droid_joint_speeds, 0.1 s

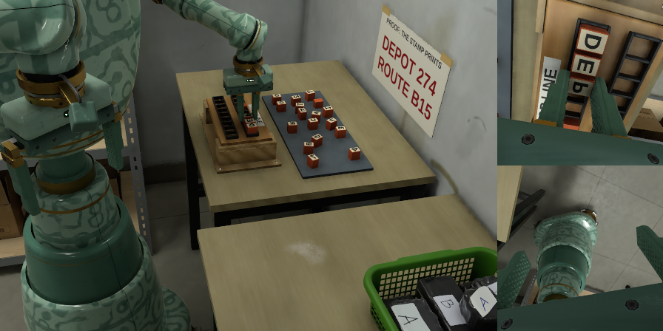R joints 102 46 -99 115 -118 103 -144, 411 -192 355, 0 0 -100, 0 -100 0, 110. L joints -39 32 18 125 67 -104 2, 175 407 90, 1 1 -100, -59 -81 -1, 23. Torso joints 429. Base. Camera 906 -446 760, -52 61 -59, 75 66 2

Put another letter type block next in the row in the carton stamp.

[0.00, -0.01, 0.00, -0.01, 0.00, 0.00, 0.00, 0.00, 0.01, -0.01, -0.02, -0.04, -0.03, 0.04, -0.03, 1.00, 0.000, 0.000, 0.000, 0.00]
